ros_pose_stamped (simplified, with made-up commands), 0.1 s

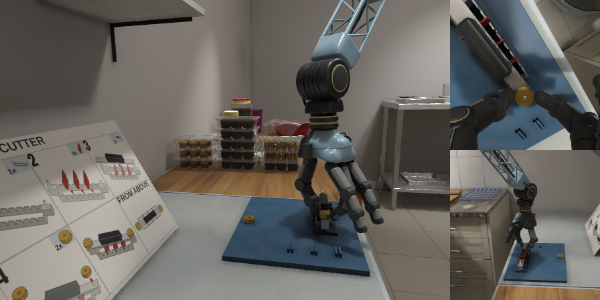R 682 -92 69, -3 5 -100, -48 87 6, 24, tips 0 -25 176, 30 99 175, 0 22 178, -30 98 175. Camera 1005 537 334, -16 -97 -19, -99 17 -2
pose: {position: {x: 0.6818, y: -0.0922, z: 0.0690}, orientation: {x: 0.249, y: -0.968, z: -0.031, w: 0.008}}
gripper: {position: 0.0240}
thumb: {thumb_x: 0.0000, thumb_y: -0.0253, thumb_z: 0.1759}
index: {index_x: 0.0303, index_y: 0.0989, index_z: 0.1752}
middle: {middle_x: 0.0000, middle_y: 0.0220, middle_z: 0.1778}
ring: {ring_x: -0.0303, ring_y: 0.0977, ring_z: 0.1750}

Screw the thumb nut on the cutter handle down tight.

pose: {position: {x: 0.6813, y: -0.0915, z: 0.0689}, orientation: {x: 0.441, y: -0.897, z: -0.028, w: 0.015}}
gripper: {position: 0.0256}
thumb: {thumb_x: 0.0000, thumb_y: -0.0263, thumb_z: 0.1759}
index: {index_x: 0.0303, index_y: 0.0986, index_z: 0.1753}
middle: {middle_x: 0.0000, middle_y: 0.0230, middle_z: 0.1778}
ring: {ring_x: -0.0303, ring_y: 0.0980, ring_z: 0.1753}
